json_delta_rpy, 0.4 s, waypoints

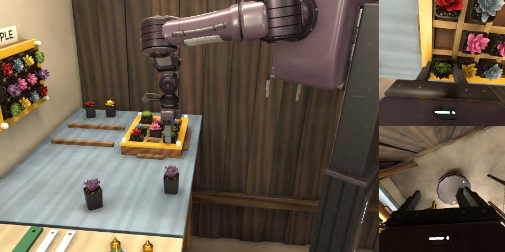R 277 -304 972, 0 0 -100, -93 -36 0, 110. L 500 142 865, 0 0 -100, 58 -82 0, 51. Base. Camera -308 985 1411, 59 -70 -40, -76 -65 2

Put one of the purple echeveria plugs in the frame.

{"right": {"position": {"x": -0.3, "y": -0.1, "z": 0.2}}, "left": {"position": {"x": -7.8, "y": 8.4, "z": 63.5}, "rotation": {"roll": 0.0, "pitch": -0.1, "yaw": 0.0}}, "base": {"forward": 0.0, "left": 0.1, "turn_left": 0.0}}
